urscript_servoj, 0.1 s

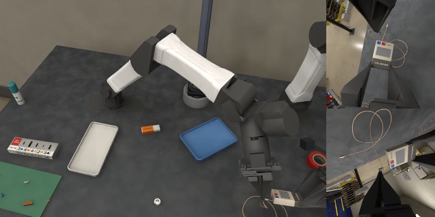R joints 58 40 60 36 121 52, 424 163 128, 75 22 -62, -2 95 31, 1. L joints -16 3 119 36 52 66, 413 257 116, 46 -51 -73, -81 10 -58, 45. Camera 736 -37 757, -66 -8 -75, -12 99 0
servoj([1.0039, 0.7062, 1.0483, 0.6350, 2.1144, 0.9086]) # right
rq_move(251) # right
servoj([-0.2745, 0.0496, 2.0696, 0.6244, 0.9066, 1.1588]) # left
rq_move(101) # left

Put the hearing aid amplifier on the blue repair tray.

servoj([1.0039, 0.7062, 1.0483, 0.6170, 2.1084, 0.8908]) # right
rq_move(255) # right
servoj([-0.2746, 0.0496, 2.0696, 0.6244, 0.8957, 1.1539]) # left
rq_move(135) # left
